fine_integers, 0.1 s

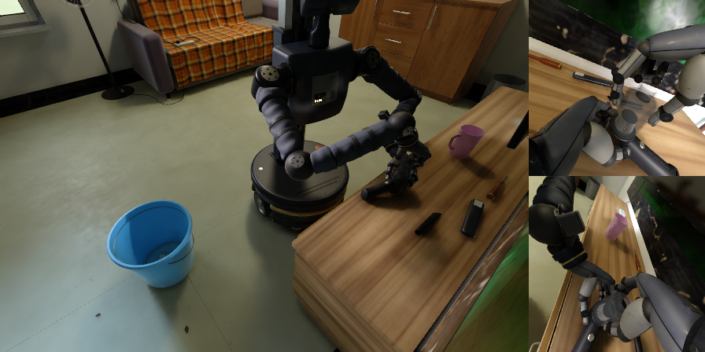R 475 104 577, 0 -1 -100, 22 98 -1, 44, tips 16 15 124, 24 74 125, 6 75 125, -10 43 56, -22 42 51. L 476 103 505, 44 -75 -50, -86 -50 0, 46, tips 15 -14 124, 21 -74 126, 4 -76 125, -12 -74 122, -27 -72 109. Base. Camera 858 -634 1171, -66 32 -68, 46 89 -2
47517,10400,57673,-3459,-31199,111,4414,1583,1542,12430,2405,7426,12529,613,7484,12456,-976,4310,5601,-2172,4163,5078,47619,10294,50500,20486,-11776,11812,4614,1494,-1400,12417,2126,-7429,12567,399,-7598,12535,-1244,-7389,12168,-2721,-7169,10909,0,0,0

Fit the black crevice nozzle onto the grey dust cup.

47524,10400,57378,-5829,-30804,171,2913,1930,5223,11430,2144,5572,12044,598,5911,11967,-998,4254,5581,-2135,4165,5069,47639,10325,50498,20477,-11744,11823,3061,1743,-5102,11414,2016,-5389,12053,409,-6563,12304,-1189,-6793,12066,-2726,-7150,10908,2,0,0
